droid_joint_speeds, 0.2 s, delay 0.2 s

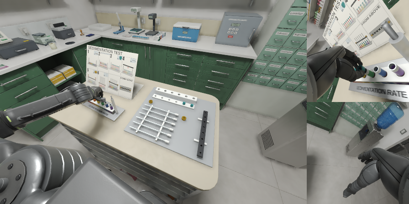R joints 4 124 5 133 83 -64 82, 416 -340 1116, 0 0 -100, 88 -48 0, 81, tips 13 -10 103, 18 89 104, 3 90 105, -11 90 102, -24 88 86. L joints 109 112 -119 124 30 -59 60, 384 544 955, 12 25 -96, -83 -50 -24, 10, tips 13 -29 104, 20 -53 105, 5 -51 105, -8 -35 47, -18 -35 43. Torso joints 723. Base. Head 29 45. Camera 123 40 1396, 62 35 -70, 49 -87 0

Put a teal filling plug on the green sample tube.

[0.00, 0.00, 0.00, 0.00, 0.00, 0.00, 0.00, 0.00, 0.000, 0.000, 0.000, 0.000, 0.000, 0.000, 0.000, 0.000, 0.000, 0.000, 0.000, 0.000, 0.000, 0.000, 0.000, -0.01, 0.01, -0.02, 0.04, -0.04, -0.01, 0.04, 1.00, 0.000, 0.000, 0.000, 0.000, 0.000, 0.000, 0.000, 0.000, 0.000, 0.000, 0.000, 0.000, 0.000, 0.000, 0.000, 0.000, 0.000, 0.000, 0.00, 0.00, 0.00]
